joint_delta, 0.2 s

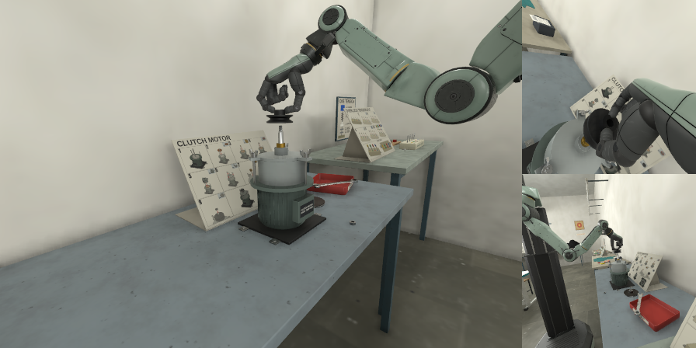R joints -67 31 100 23 -94 -26, 238 621 332, -2 10 -99, -21 97 10, 14, tips 23 33 129, 23 77 131, 8 54 76, -14 52 68. Torso joints 705. Base. Camera -434 366 337, 88 42 -24, 42 -91 -4

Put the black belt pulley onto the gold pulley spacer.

R502500499500500498486t500511496i502489495m500499500r500500500 B500500500
